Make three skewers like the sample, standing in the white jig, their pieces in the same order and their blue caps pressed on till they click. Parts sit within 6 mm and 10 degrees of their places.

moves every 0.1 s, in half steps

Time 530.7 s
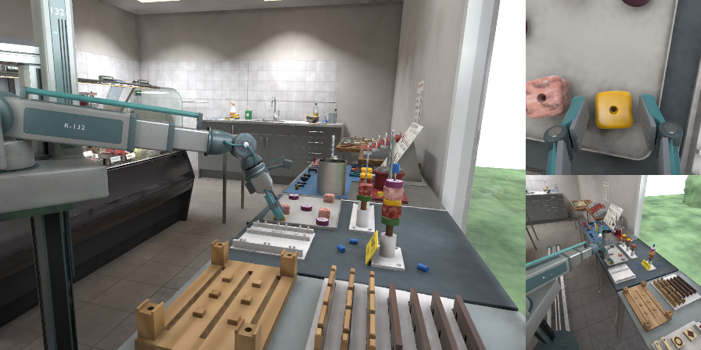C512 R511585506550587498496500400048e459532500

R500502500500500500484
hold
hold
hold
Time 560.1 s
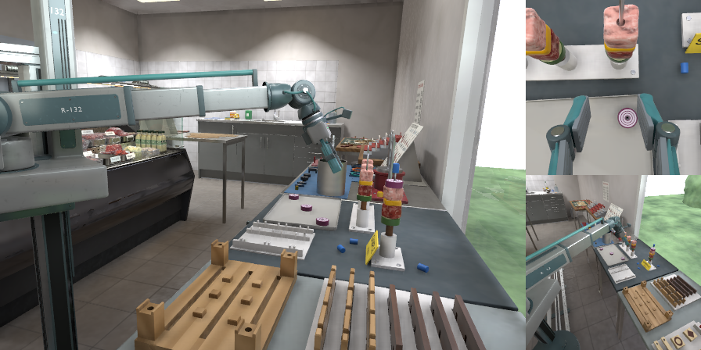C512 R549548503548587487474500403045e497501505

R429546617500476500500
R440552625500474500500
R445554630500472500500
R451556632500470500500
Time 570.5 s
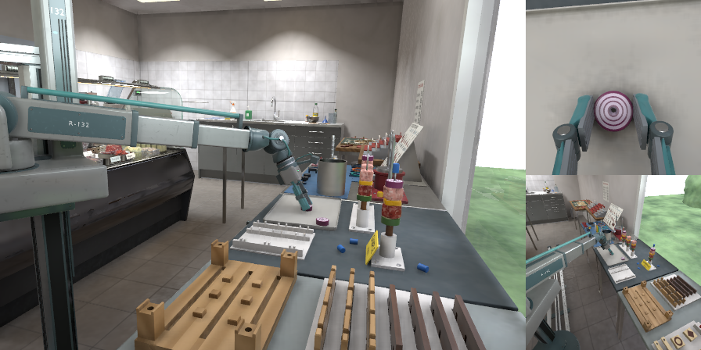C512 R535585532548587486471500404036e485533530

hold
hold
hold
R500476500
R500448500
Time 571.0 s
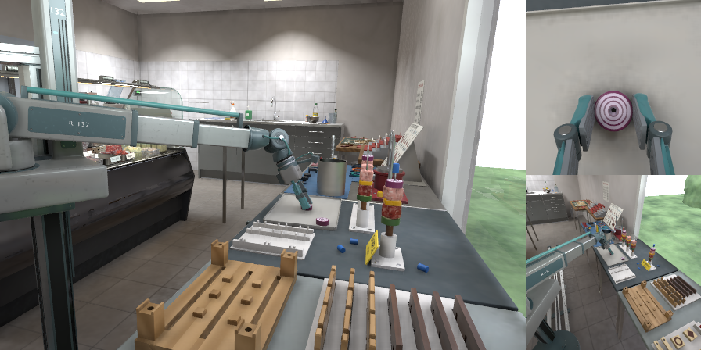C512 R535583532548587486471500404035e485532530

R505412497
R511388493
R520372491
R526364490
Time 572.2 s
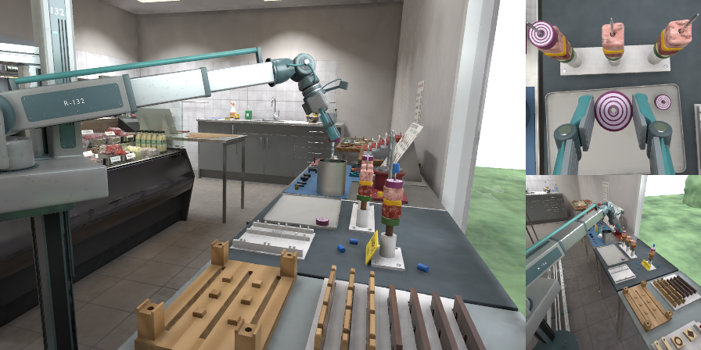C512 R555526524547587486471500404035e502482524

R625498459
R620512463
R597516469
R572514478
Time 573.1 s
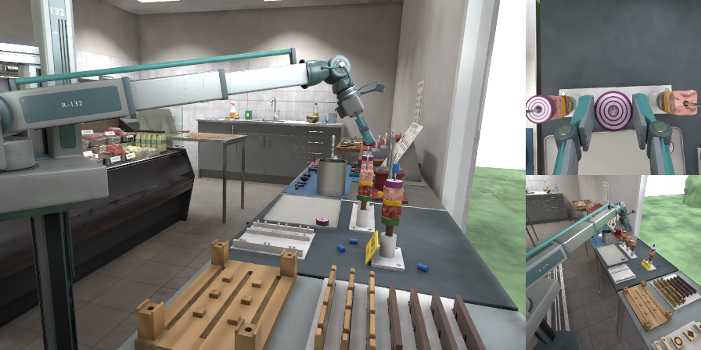C512 R577528517548587486471500404035e527483518

R500512500
R500524500
R500534500
R500538500
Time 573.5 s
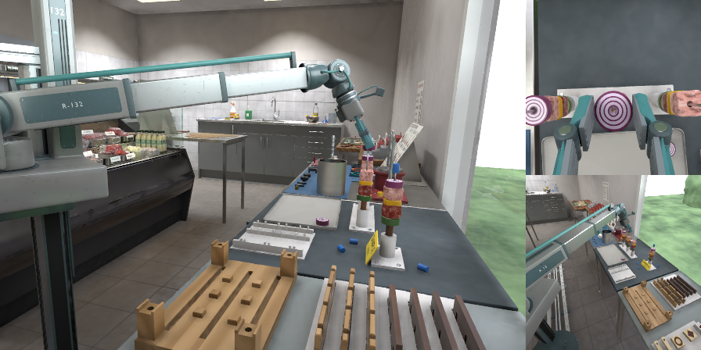C512 R577532517548587486471500404035e527486518

R500546500
R500554500
R500552500
R500544500500500500513
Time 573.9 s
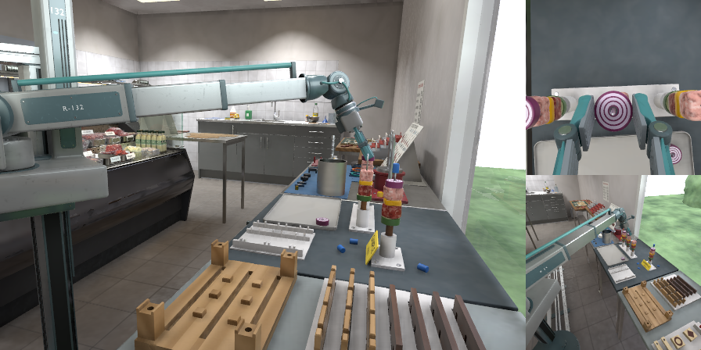C512 R578541517548587486471500404035e526493518

R500526500
hold
hold
hold
hold
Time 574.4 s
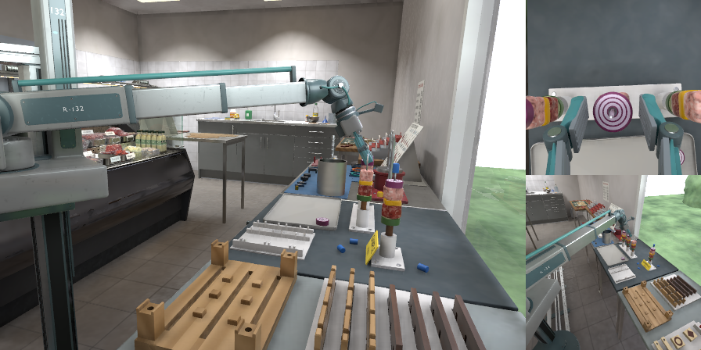C512 R577543517548587486471500404049e526496518

R475498509
R448498513
R416508510
R397526498
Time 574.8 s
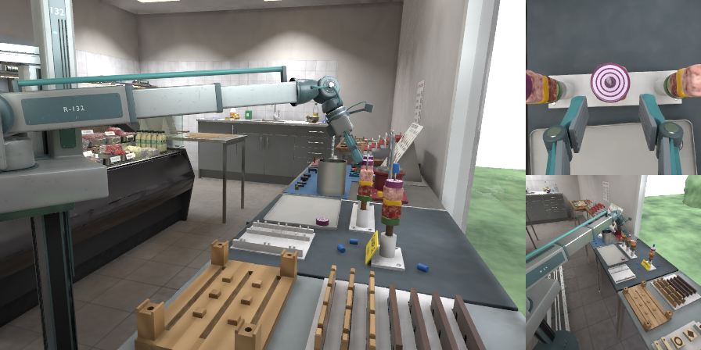C512 R569543519548587486471500404049e520496519

R401556472
R413582447
R425598433
R430602425
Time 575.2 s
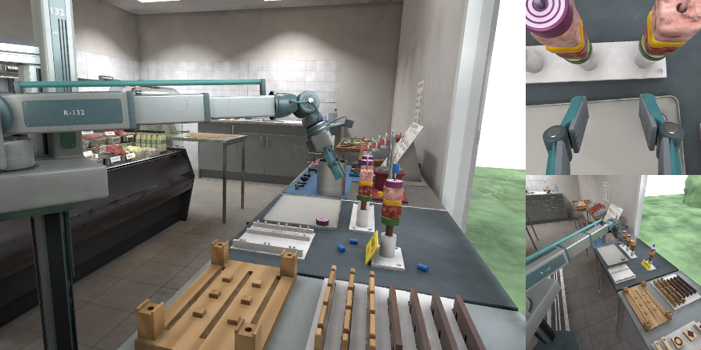C512 R556554512548587486471500404049e504506513

R433600428
R437592434
R449576446
R461556460
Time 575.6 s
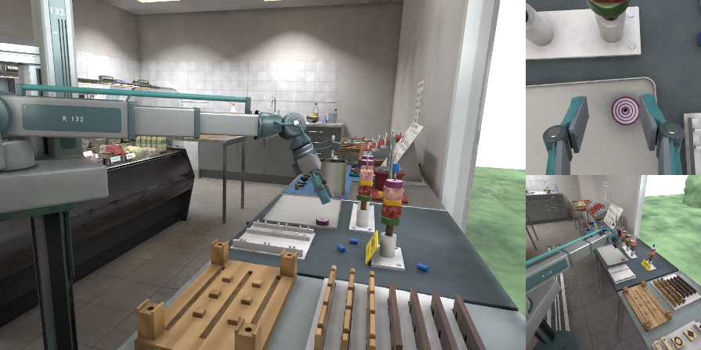C512 R545570501548587486471500404049e494520503

R479532477
hold
hold
hold
hold
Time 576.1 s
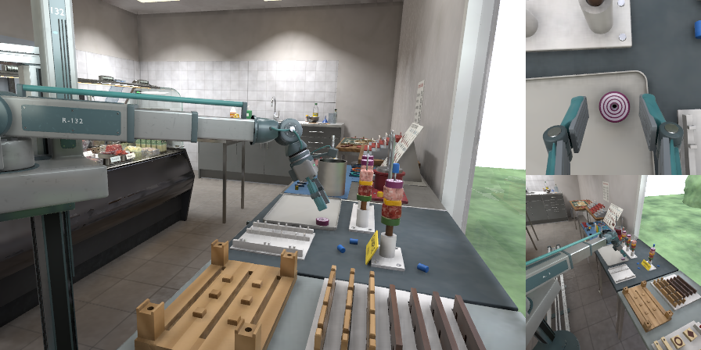C512 R542574498548587486471500404049e491523500

R500514500
R500530500
R500544500
R500550500
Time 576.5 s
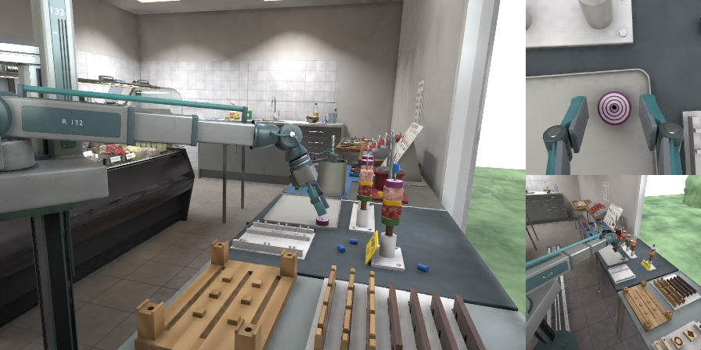C512 R542579498548587486471500404049e491527500

R500546500
R500536500
R500524500
hold
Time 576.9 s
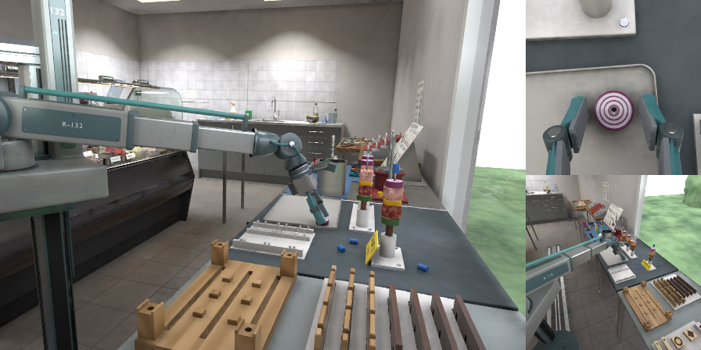C512 R542584498548587486471500404049e491532500

hold
R500500500500500500484
hold
hold
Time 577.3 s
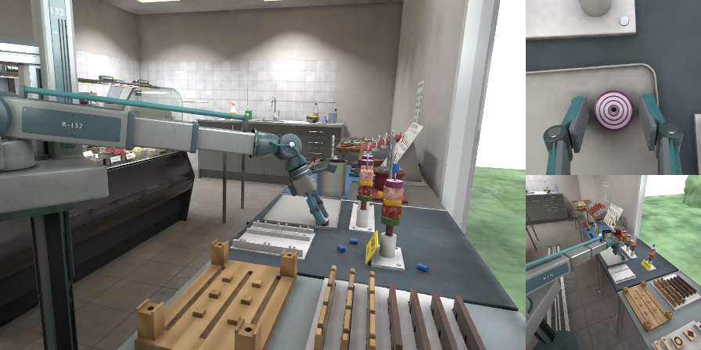C512 R542585498548587486471500404048e491533500

hold
hold
hold
hold
hold
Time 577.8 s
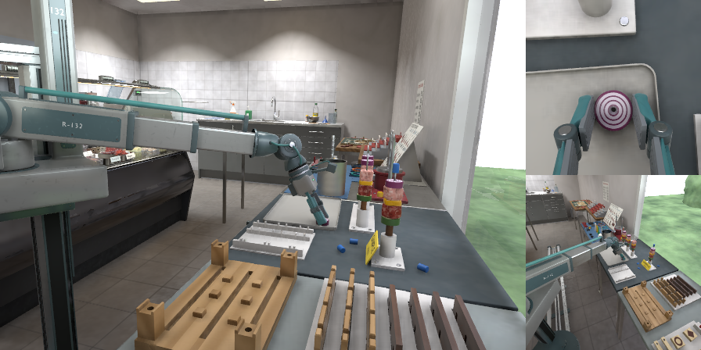C512 R542585498548587486471500404035e491533500

R500478500
R500452500
R500416502
R500394502
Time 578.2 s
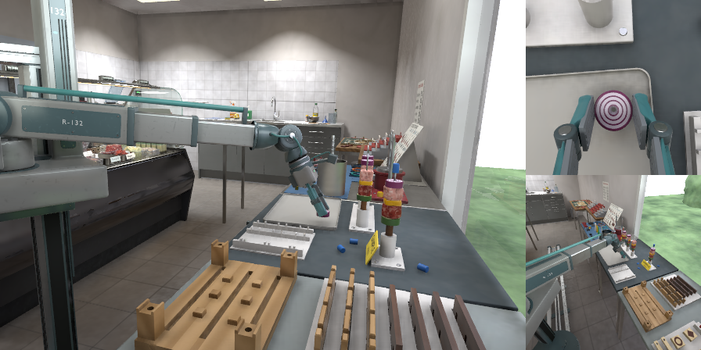C512 R542576498548587486471500404035e491527500

R499376506
R499370506
R497366508
R497366508
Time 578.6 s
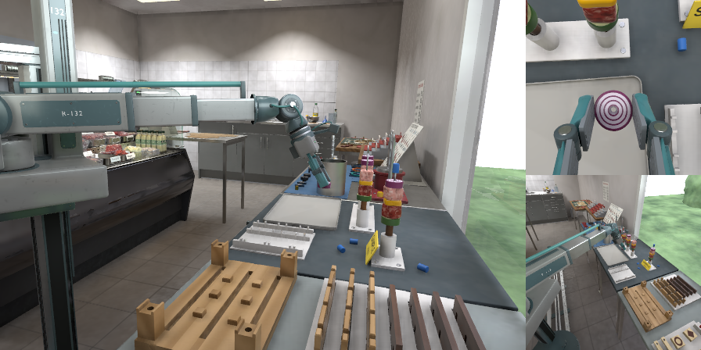C512 R542557499548587486471500404035e491509501

R499366508
R503368508
R520374503
R541388496
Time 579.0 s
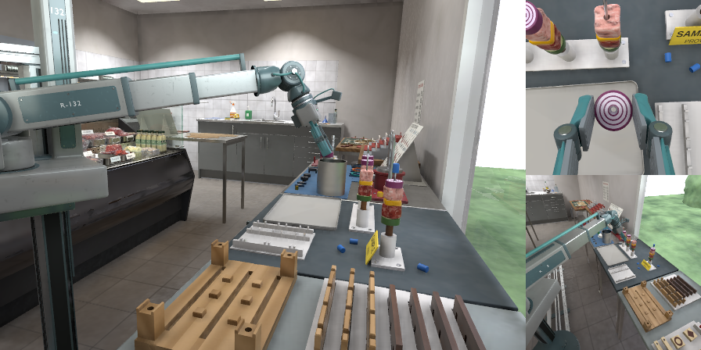C512 R543535500548587486471500404035e492490502

R575424484
R603462474
R615496470
R613512470
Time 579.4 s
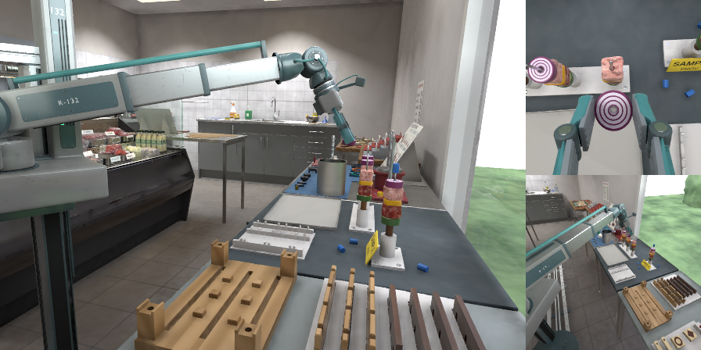C512 R559526496547587486471500404035e506481500

R590516476
R565514481
R536508489
R517504494
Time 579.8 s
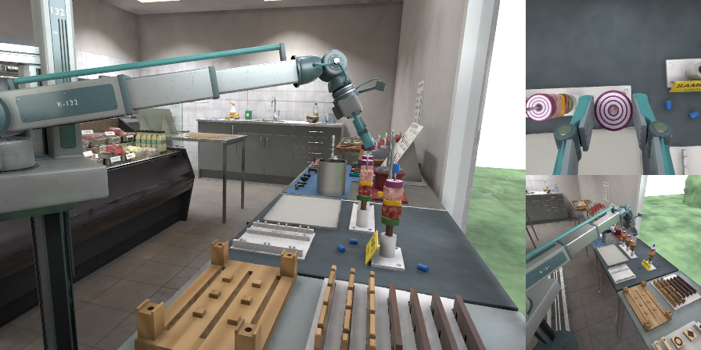C512 R570528493547587486471500404035e518483497

hold
hold
hold
R498512500
R498522500
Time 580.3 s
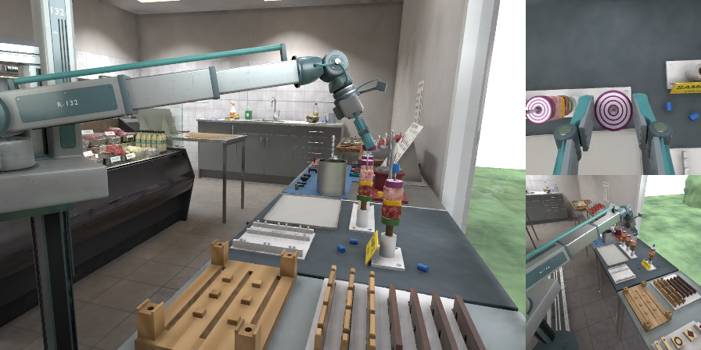C512 R570529493548587486471500404035e519484497

R500534502
R500538502
R500548502
R500554500
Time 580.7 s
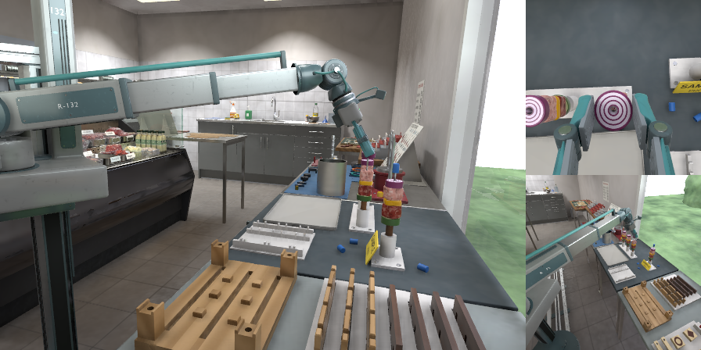C512 R570535493548587486471500404035e519489497

R500552500
R500542500500500500513
R500526500
R500512500
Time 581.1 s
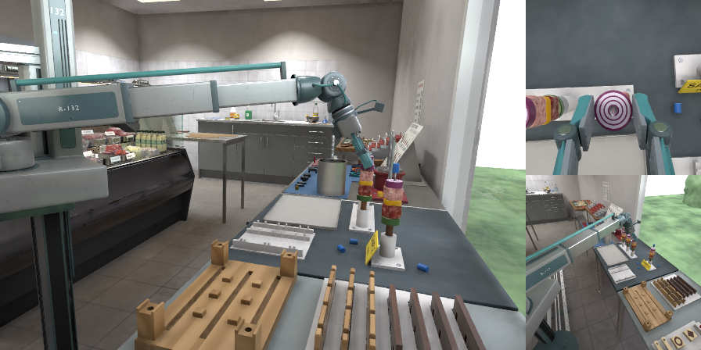C512 R570542493548587486471500404036e519496497

hold
hold
hold
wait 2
R479498505
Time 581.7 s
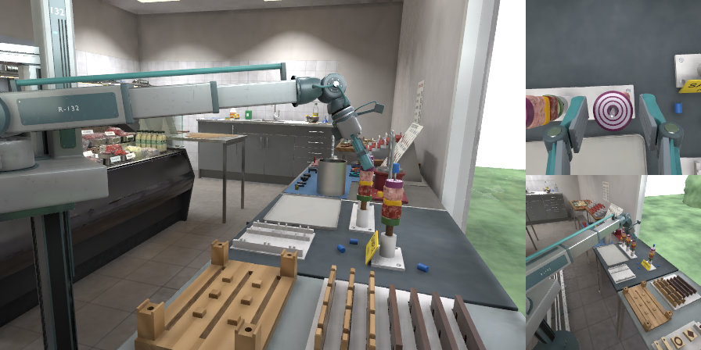C512 R570543493548587486471500404049e519496497

R456494512
R424490524
R405492527500500500481
R406510511501500504500
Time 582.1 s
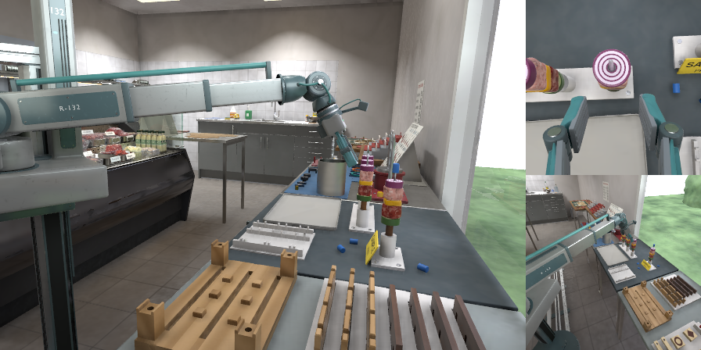C512 R560542496548587486471500404049e509495499

R419532485503500510500
R454558453506500517500
R488578430507500521500
R510588415507500523500
